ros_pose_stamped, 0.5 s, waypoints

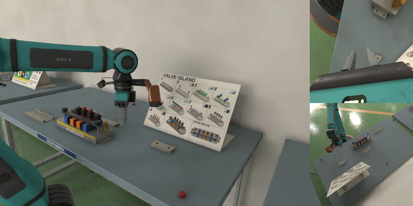R 274 -162 148, 1 1 -100, 91 40 1, 32. Camera -385 -568 469, 88 37 -31, 40 -92 4
pose: {position: {x: 0.2745, y: -0.1624, z: 0.1478}, orientation: {x: 0.545, y: 0.838, z: 0.008, w: 0.001}}
gripper: {position: 0.0321}

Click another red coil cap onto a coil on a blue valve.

pose: {position: {x: 0.1859, y: -0.3597, z: 0.1471}, orientation: {x: 0.769, y: 0.639, z: -0.001, w: -0.002}}
gripper: {position: 0.0320}
